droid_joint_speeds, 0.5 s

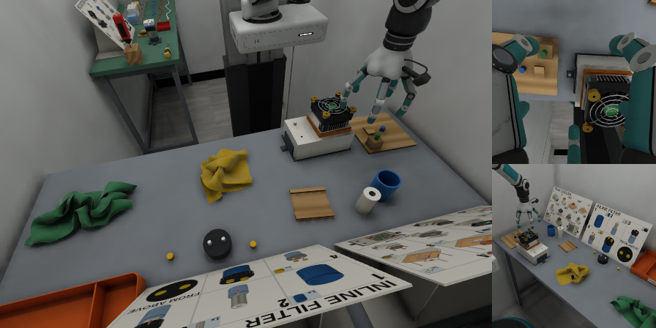R joints -23 25 110 -1 45 163, 522 195 189, 0 -1 -100, -76 -65 0, 132, tips 0 -73 147, 71 -23 147, 44 60 147, -43 59 147, -71 -23 147. Torso joints 774. Base. Camera 979 -234 578, -64 9 -76, 20 98 -6

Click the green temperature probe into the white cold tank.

[-0.04, 0.02, -0.04, 0.00, 0.01, 0.03, 0.37, 0.000, 0.021, 0.000, -0.032, 0.012, 0.000, -0.018, -0.026, 0.000, 0.020, -0.028, 0.000, 0.031, 0.011, 0.000, 0.000, 0.000, 0.000, 0.000]
